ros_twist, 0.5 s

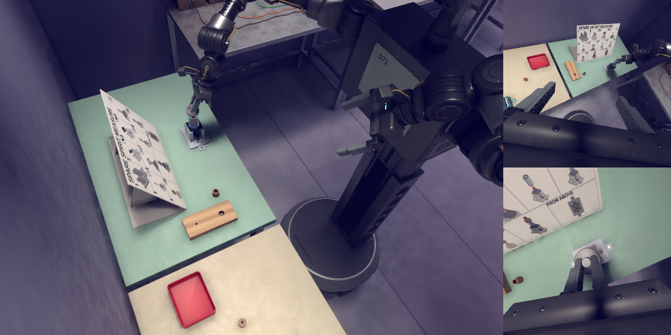R 547 -466 174, 37 -9 -92, -24 -97 0, 14. L 390 105 577, 46 -50 -73, -61 -78 16, 110. Base. Camera 842 455 1162, -30 -48 -82, -89 46 6

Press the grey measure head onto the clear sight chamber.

right_twist: {linear: {x: 0.003, y: -0.001, z: -0.029}, angular: {x: 0.00, y: 0.00, z: 0.00}}
right_gripper: {position: 0.000}
left_twist: {linear: {x: 0.000, y: 0.000, z: 0.000}, angular: {x: 0.00, y: 0.00, z: 0.00}}
left_gripper: {position: 0.110}
cmd_vel: {linear: {x: 0.000, y: 0.000}, angular: {z: 0.000}}
